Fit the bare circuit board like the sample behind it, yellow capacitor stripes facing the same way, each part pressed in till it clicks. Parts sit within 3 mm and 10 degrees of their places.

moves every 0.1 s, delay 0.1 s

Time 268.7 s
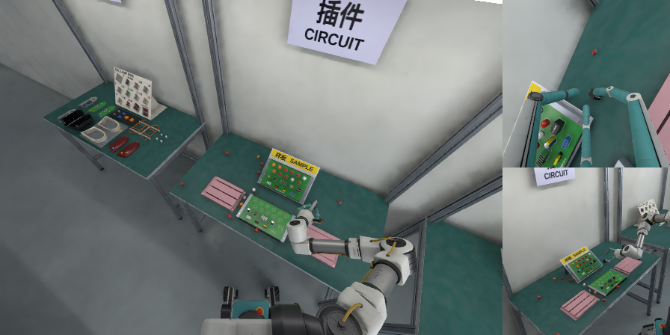C554 R586761374552554566466584457033t500477700i520511700m480511699e623685292

B514481500
B523467500
B528458500
B530455500
B527460500
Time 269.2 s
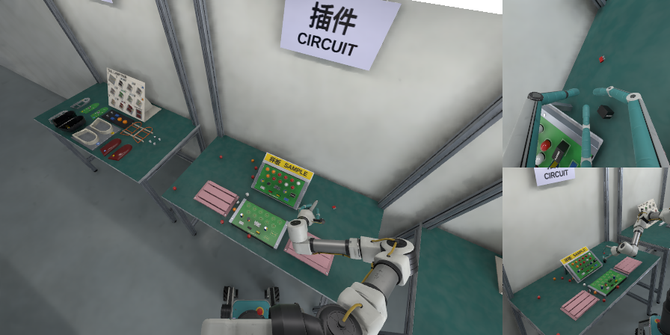C554 R588760375552554566467584457033t500477700i520511700m480511699e624685290

B521471500
B512486500
hold
R490495498
hold
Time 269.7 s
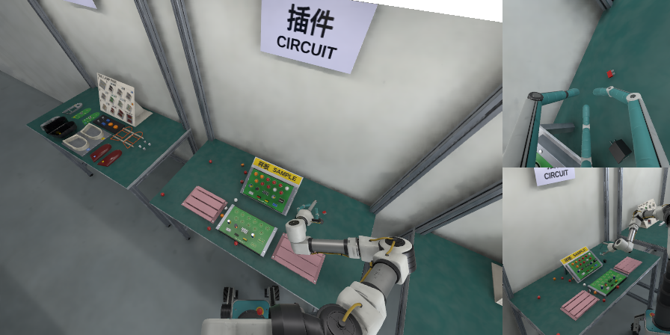C554 R582761374552555566466584457033t500477700i520511700m480511699e619685293

hold
hold
hold
hold
hold
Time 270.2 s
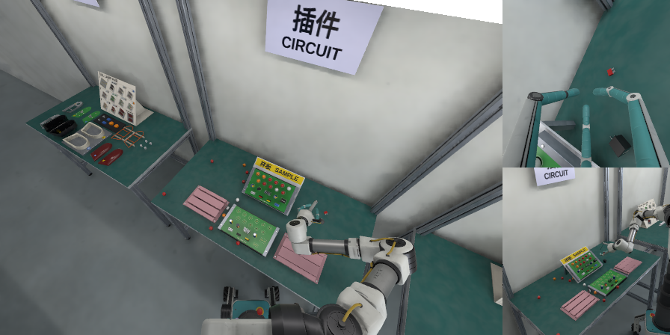C554 R586761374552554566466584457033t500477700i520511700m480511699e623685292

hold
R499497499
R499493499500502504500
R499489499501505508500
R498488500501508514500
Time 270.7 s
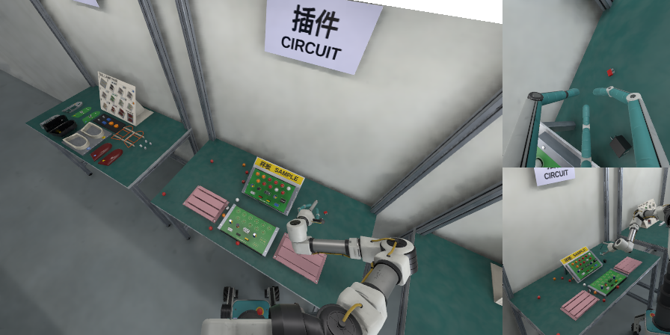C554 R586760374551555565464583458033t500477700i520511700m480511699e623685292

R497491499501511517500
R497493500501512519500
R495495499501513519500
R496495499500514519500
R496496499500514518500
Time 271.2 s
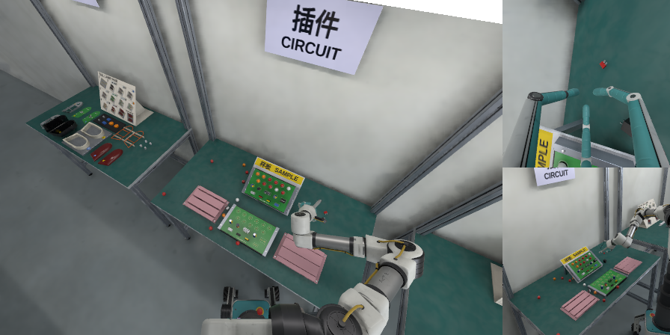C554 R584758374546567558437571468033t500477700i520511700m480511699e626682289

R496496499499515518500
R495497499499515518500
R495497499499516517500
R496498499499516517500
R496497499498516516500e503493499
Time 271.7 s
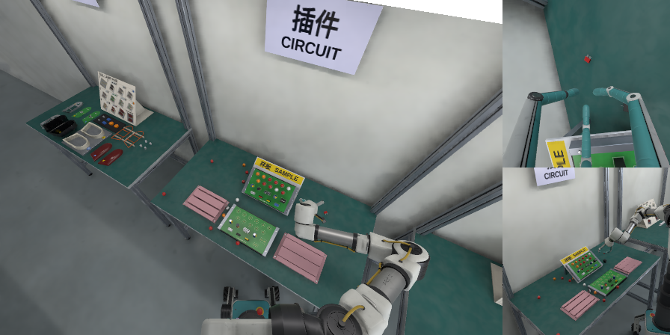C554 R582758373538579547415550485033t500477700i520511700m480511699e627681288

R497497499498517516500e503492499
R496497500497517515500
R496498499497518515500
R496498499497518514500
R496498499496518514500
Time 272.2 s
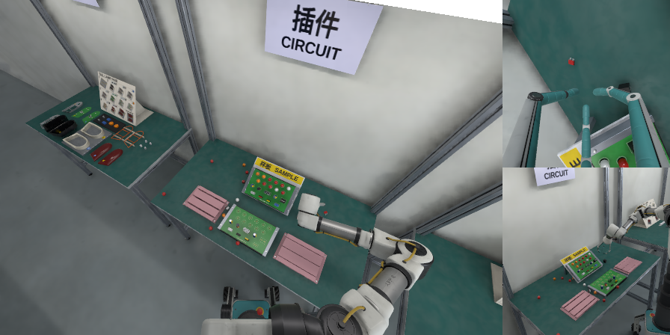C554 R580758372529589535404528508033t500477700i520511700m480511699e628678288

R496498500496518513500
R495498500495519513500
R496499500495519512500
R496499499495519512500
R497499499494520511500
